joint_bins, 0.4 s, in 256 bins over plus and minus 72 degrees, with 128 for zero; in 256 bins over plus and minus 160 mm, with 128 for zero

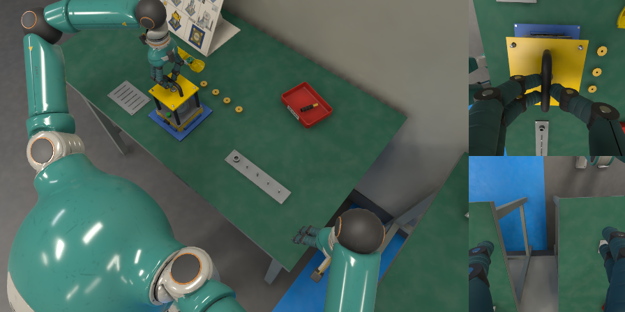R joints 115 127 -55 119 122 -108 -62, 322 -427 203, 1 1 -100, 0 100 1, 126, tips 0 -75 146, 12 74 147, -12 74 147. L joints 145 81 -88 108 -62 96 57, 468 211 181, -1 -2 -100, 100 -4 -1, 7, tips 0 11 143, 12 -13 145, -12 -13 145. Torso joints 322. Base. Camera 97 -376 968, 33 31 -89, 65 -76 -2

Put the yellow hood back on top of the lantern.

128 128 128 128 128 128 128 255 128 128 128 128 128 128 128 128 128 130 127 129 126 129 131 128 35 128 136 130 128 120 129 128 120 129 128 128 128 128
